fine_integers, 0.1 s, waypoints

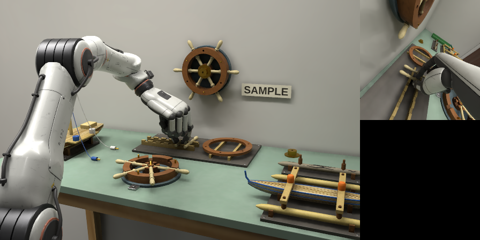R 734 -5 33, 11 -5 -99, -3 -100 5, 0, tips 31 60 176, 31 86 178, 8 51 103, -13 47 96, -28 48 88. Base. Camera -350 -477 436, 89 38 -27, 38 -92 -3
73382,-486,3318,30860,-428,1643,0,3142,5958,17555,3136,8599,17778,777,5056,10252,-1290,4658,9620,-2764,4756,8796,0,0,0

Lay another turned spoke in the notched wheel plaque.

73392,-410,3325,30880,-552,1659,0,3328,6679,17339,3027,7852,17535,688,5073,10271,-1352,4634,9561,-2660,4846,8769,52,-6,4
